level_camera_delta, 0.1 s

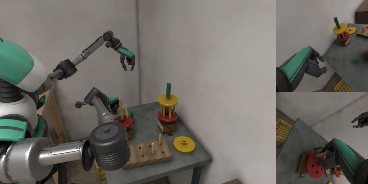R -144 542 750, 35 94 5, 6 -8 99, 10, tips 15 29 124, 15 64 126, 7 44 74, -9 40 66, -21 39 59. L -72 382 993, 0 100 0, -100 0 8, 9, tips 15 -29 124, 16 -64 126, 7 -43 74, -10 -40 66, -21 -39 60. Base. Camera 687, -2 48 88, 100 4 0

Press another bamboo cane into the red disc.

R498493500500500500501t500500500i500500500m500500500r500500500l500500499 L500500500t500500500i500500500m500500500r500500500l500500500 B500500500
